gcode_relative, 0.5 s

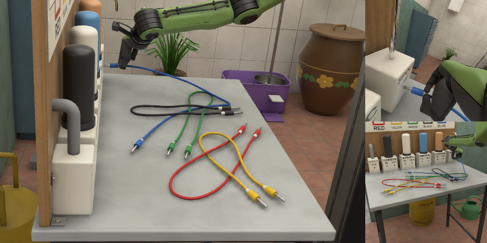R 370 -693 828, 13 -27 -95, -64 -76 13, 0, tips 16 34 107, 19 52 109, 6 45 62, -10 43 56. Base. Camera 1326 399 1317, -69 -59 -41, -68 73 9

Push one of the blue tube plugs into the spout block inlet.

G91 G1 X19.9 Y-14.7 Z-2.5 A-2.3 B-7.0 C0.7 S0.0
M100 (thumb) 2.2 8.7 -6.5
M100 (index) 2.7 -6.0 -7.2
